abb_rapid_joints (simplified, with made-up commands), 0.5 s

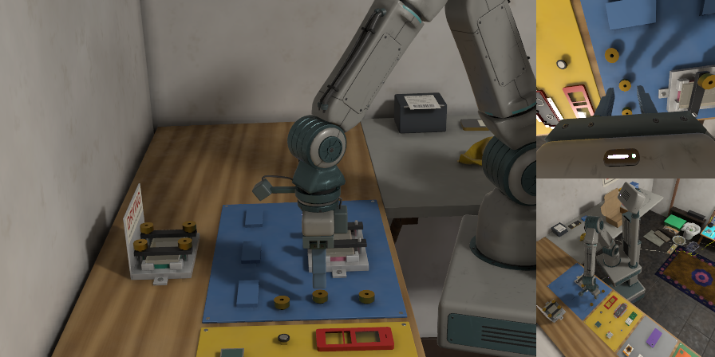R joints -29 16 15 124 -7 40 33, 354 262 856, 0 0 -100, 26 -96 0, 40. Torso joints 416. Camera 39 1336 1484, 32 -87 -38, -94 -33 -5
MoveAbsJ [-28.6,15.9,15.0,124.3,-6.6,40.3,32.8], v10, fine, tool0;
g_MoveTo 40.4;
Set_torso [415.9];

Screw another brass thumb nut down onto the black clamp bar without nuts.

MoveAbsJ [-28.0,17.2,15.8,124.8,-7.7,38.6,28.5], v20, fine, tool0;
